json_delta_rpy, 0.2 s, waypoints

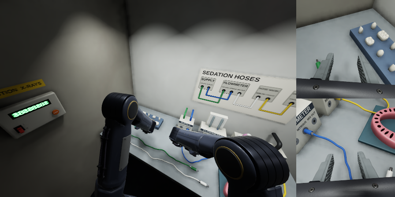R 504 -76 137, 38 -67 -63, -87 -49 0, 45. L 510 392 138, 42 70 -58, 85 -52 0, 45. Base. Camera 51 44 717, 74 41 -53, 48 -88 0

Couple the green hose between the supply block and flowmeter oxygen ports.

{"right": {"position": {"x": -33.7, "y": 2.5, "z": -11.8}, "rotation": {"roll": -1.4, "pitch": -0.3, "yaw": -16.7}}, "left": {"position": {"x": -31.5, "y": 40.2, "z": -12.2}, "rotation": {"roll": -0.7, "pitch": 0.3, "yaw": 16.4}}, "base": {"forward": -0.2, "left": 0.0, "turn_left": 0.0}}
